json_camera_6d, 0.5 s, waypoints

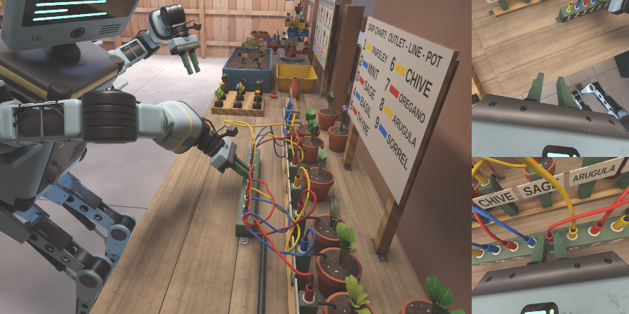R 38 51 917, 75 61 26, -11 50 -86, 14. L -161 -331 1166, 34 92 20, -64 39 -66, 27. Base. Camera 1370, 2 -86 -50
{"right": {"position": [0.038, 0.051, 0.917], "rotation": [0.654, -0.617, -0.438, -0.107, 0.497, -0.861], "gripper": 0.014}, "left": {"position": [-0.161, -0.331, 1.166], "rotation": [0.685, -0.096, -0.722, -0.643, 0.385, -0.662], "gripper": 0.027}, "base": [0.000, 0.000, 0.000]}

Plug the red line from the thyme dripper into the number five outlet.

{"right": {"position": [0.039, 0.056, 0.920], "rotation": [0.668, -0.607, -0.430, -0.104, 0.496, -0.862], "gripper": 0.000}, "left": {"position": [-0.158, -0.330, 1.166], "rotation": [0.691, -0.104, -0.715, -0.633, 0.391, -0.668], "gripper": 0.027}, "base": [0.000, 0.000, 0.000]}
